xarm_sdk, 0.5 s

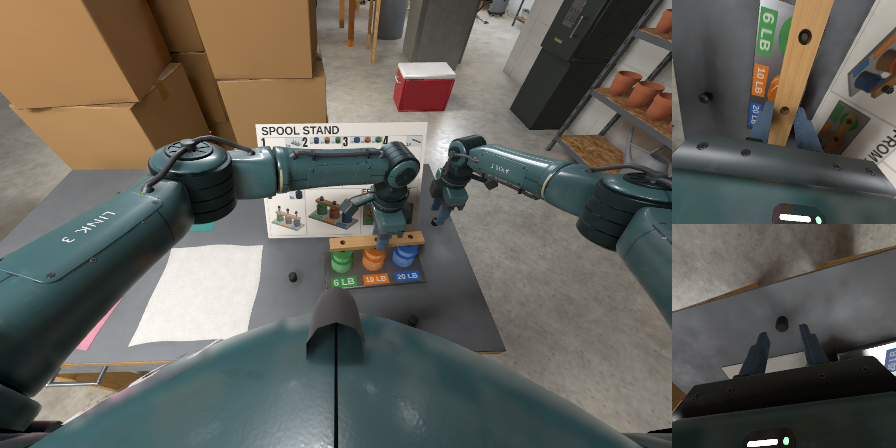R 592 -290 848, 1 0 -100, -100 0 -1, 42. L 457 -100 911, -1 1 -100, 99 11 0, 29. Base. Head 0 50. Camera 106 0 1389, 64 0 -77, 0 -100 0
right.set_servo_cartesian([592.4, -289.8, 848.4, -179.4, -0.3, -89.9])
right.set_gripper_position(327)
left.set_servo_cartesian([457.3, -100.0, 911.1, -179.7, -0.5, 96.4])
left.set_gripper_position(226)
base.move(0.0, 0.0, 0.0)
head.move(0.0, 50.4)

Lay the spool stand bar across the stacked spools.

right.set_servo_cartesian([592.4, -289.8, 848.3, -179.4, -0.3, -89.9])
left.set_servo_cartesian([457.2, -99.9, 895.3, -179.8, -0.5, 96.4])
left.set_gripper_position(176)
head.move(0.0, 50.2)
